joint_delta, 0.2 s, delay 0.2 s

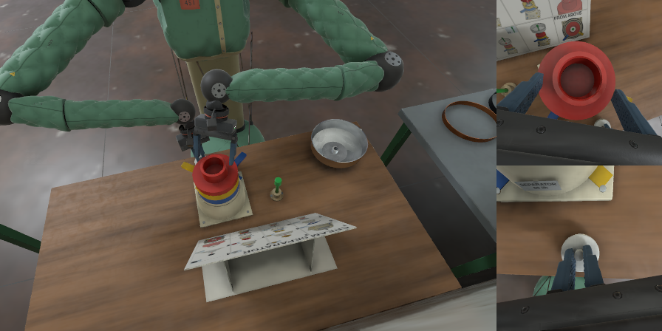R joints 75 46 -114 135 -142 72 85, 507 -115 41, 30 9 -95, 28 -96 0, 13. L joints 71 32 -81 125 -131 85 64, 660 -46 243, 44 -22 -87, -44 -90 0, 98. Torso joints 705. Camera 1131 -1 895, -54 6 -84, 18 98 -4

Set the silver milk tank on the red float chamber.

R577510539548604536489487 L508562520560516525541500
